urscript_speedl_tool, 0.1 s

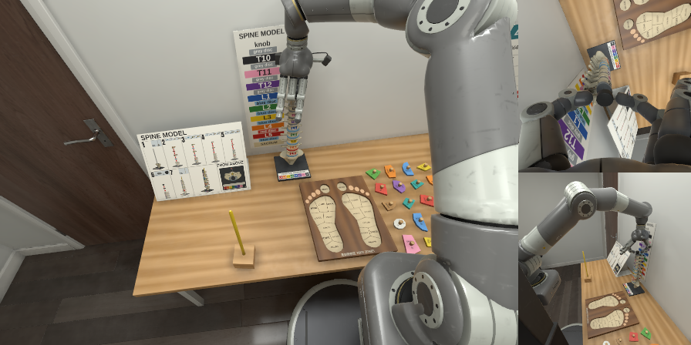R 85 485 719, 0 100 0, -26 0 -97, 36, tips 0 -31 158, 30 121 160, 0 28 160, -30 121 161. Base. Camera 858, -6 77 63, 100 8 0

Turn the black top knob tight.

speedl(in_tool([0.000, 0.000, 0.000, 0.00, 0.00, 0.07]), a=5)
rq_move(216)
set_thumb([0.000, 0.059, 0.000])
set_index([0.000, -0.004, 0.013])
set_middle([0.000, -0.060, 0.001])
set_ring([0.000, 0.000, 0.000])
set_base([0.000, 0.000, 0.00])
